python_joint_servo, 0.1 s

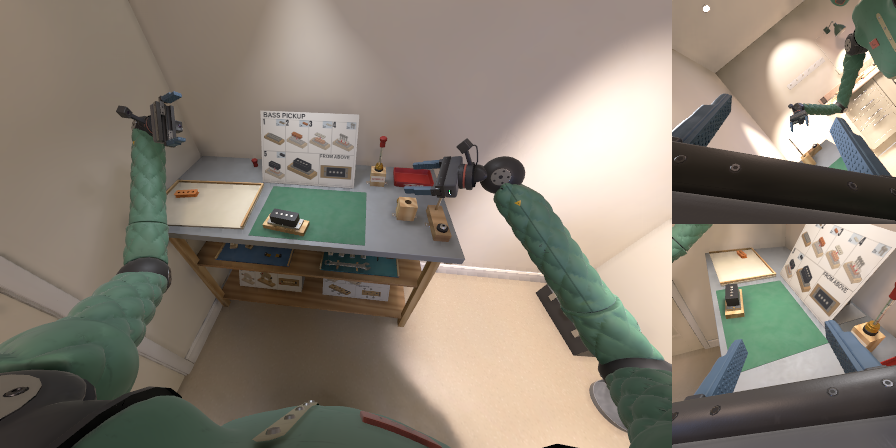R joints 29 43 -20 121 -94 57 -39, 722 -154 231, 38 86 -35, 92 -31 26, 87. L joints 41 34 9 73 -30 110 -102, 754 531 361, -32 -88 35, -62 -8 -78, 110. Torso joints 726. Base. Camera 144 10 605, 70 8 -71, 11 -99 0
right.servo_j([0.501, 0.751, -0.356, 2.119, -1.649, 0.996, -0.688])
right.gripper.move(0.087)
left.servo_j([0.712, 0.591, 0.162, 1.270, -0.515, 1.927, -1.782])
left.gripper.move(0.110)
torso.move(0.726)
base.move(0.000, 0.000, 0.000)

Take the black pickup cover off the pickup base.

right.servo_j([0.567, 0.690, -0.453, 2.131, -1.749, 1.037, -0.570])
left.servo_j([0.686, 0.685, 0.044, 1.290, -0.561, 1.909, -1.821])
left.gripper.move(0.070)
torso.move(0.724)
base.move(0.000, 0.000, -0.001)
